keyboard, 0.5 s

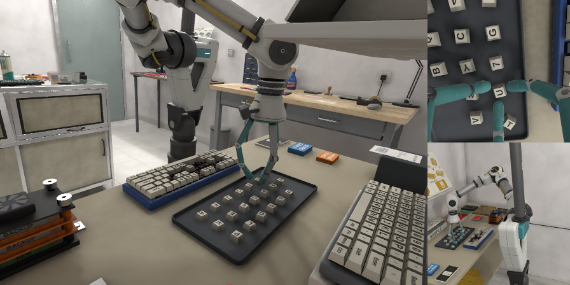R 129 276 565, 0 100 0, -23 0 97, 25, tips 0 -19 199, 16 10 200, -16 9 200. Base. Camera 300, 2 33 95, 100 -7 0

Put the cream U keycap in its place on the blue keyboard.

> f2 x7 thumb 0 4 0 index -4 -3 0 middle 4 -2 0
